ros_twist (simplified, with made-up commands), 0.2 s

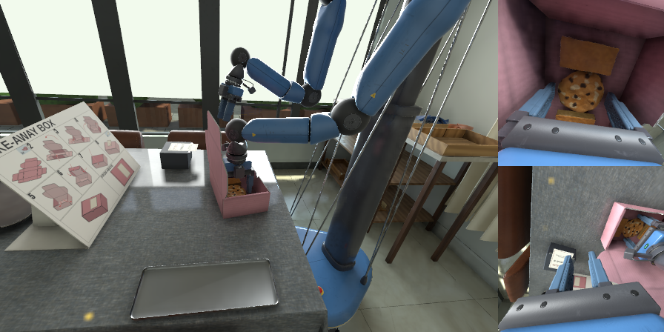R 451 -234 217, 29 12 -95, -37 93 0, 30. L 453 -4 20, 0 0 -100, -100 -4 0, 93. Base. Camera 626 643 489, -28 -83 -48, -96 28 7

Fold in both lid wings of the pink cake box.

right_twist: {linear: {x: 0.000, y: 0.000, z: 0.000}, angular: {x: 0.00, y: 0.00, z: 0.00}}
right_gripper: {position: 0.030}
left_twist: {linear: {x: 0.000, y: 0.000, z: 0.094}, angular: {x: 0.00, y: 0.00, z: 0.00}}
left_gripper: {position: 0.093}
cmd_vel: {linear: {x: 0.000, y: 0.000}, angular: {z: 0.00}}
